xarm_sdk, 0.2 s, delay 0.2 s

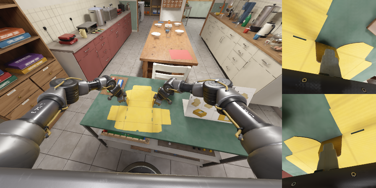R 646 -107 63, 27 20 -94, -92 32 -20, 0. L 661 163 63, 25 -23 -94, 95 22 20, 0. Base. Head 2 49. Camera 129 3 752, 66 2 -75, 3 -100 0
right.set_servo_cartesian([645.7, -107.2, 63.1, -168.1, 16.0, -106.0])
right.set_gripper_position(0)
left.set_servo_cartesian([660.9, 162.7, 63.1, 167.8, 16.0, 99.8])
left.set_gripper_position(0)
base.move(0.0, 0.0, 0.0)
head.move(1.9, 48.5)

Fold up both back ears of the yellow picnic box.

right.set_servo_cartesian([649.6, -59.5, 37.9, -161.4, 15.5, -95.6])
left.set_servo_cartesian([659.2, 114.2, 37.6, 161.1, 15.8, 89.3])
